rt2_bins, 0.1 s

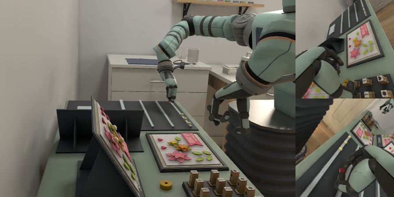R 381 -182 839, 0 0 -100, -1 100 0, 4, tips 15 26 90, 15 50 91, 5 37 55. L 397 359 935, 0 0 -100, -47 88 0, 25, tips 13 -13 91, 13 -65 92, 6 -36 63. Base. Camera 658 920 1152, -17 -95 -26, -99 16 5

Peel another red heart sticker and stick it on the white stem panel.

0 135 146 128 128 128 128 255 128 128 128 128 128 128 128 128 128 128 128 128 128 128 128 174 128 128 128 128 128 128 128 128 128 128 128 128
